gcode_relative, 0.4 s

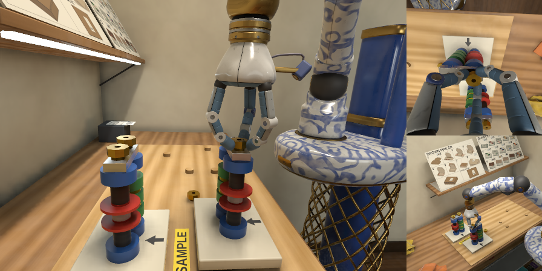R 522 270 197, 0 -1 -100, 69 73 0, 21, tips 0 -19 144, 18 1 143, -12 15 144. Base. Camera 713 600 300, -35 -91 -25, -94 35 4

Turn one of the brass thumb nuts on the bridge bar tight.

G91 G1 X-0.4 Y0.0 Z5.3 A0.0 B0.0 C0.0 S23.3
M100 (thumb) 0.0 -21.9 11.9
M100 (index) 33.6 1.9 19.9
M100 (middle) -20.1 27.9 19.0
